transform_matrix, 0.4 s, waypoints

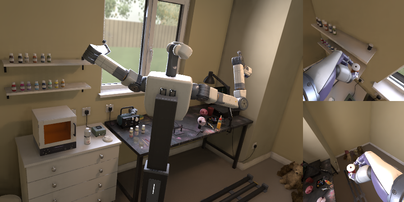R 499 -577 747, 71 0 -71, 0 -100 0, 4, tips 16 34 124, 16 60 125, 6 45 62, -10 43 56, -22 42 51. L 431 660 703, 70 12 -70, 17 -99 0, 4, tips 16 -33 124, 16 -60 125, 6 -45 63, -10 -43 56, -22 -41 51. Base. Camera -1442 -26 1097, 94 8 -33, 13 -99 11
right matrix: 0.706 -0.002 0.708 0.499 0.001 -1.000 -0.004 -0.577 0.708 0.004 -0.706 0.747; gripper: 0.004; thumb: 0.016 0.034 0.124; index: 0.016 0.060 0.125; middle: 0.006 0.045 0.062; ring: -0.010 0.043 0.056; little: -0.022 0.042 0.051
left matrix: 0.694 0.171 0.700 0.431 0.118 -0.985 0.123 0.660 0.710 -0.003 -0.704 0.703; gripper: 0.004; thumb: 0.016 -0.033 0.124; index: 0.016 -0.060 0.125; middle: 0.006 -0.045 0.063; ring: -0.010 -0.043 0.056; little: -0.022 -0.041 0.051
base: 0.000 0.000 0.000

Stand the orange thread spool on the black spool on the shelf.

right matrix: 0.706 -0.002 0.708 0.498 0.001 -1.000 -0.004 -0.578 0.708 0.003 -0.706 0.747; gripper: 0.000; thumb: 0.017 0.046 0.121; index: 0.018 0.048 0.122; middle: 0.006 0.045 0.063; ring: -0.010 0.042 0.056
left matrix: 0.671 0.310 0.674 0.475 0.218 -0.951 0.220 0.750 0.709 -0.001 -0.705 0.765; gripper: 0.000; thumb: 0.017 -0.044 0.121; index: 0.018 -0.050 0.122; ring: -0.011 -0.043 0.056; little: -0.021 -0.041 0.051
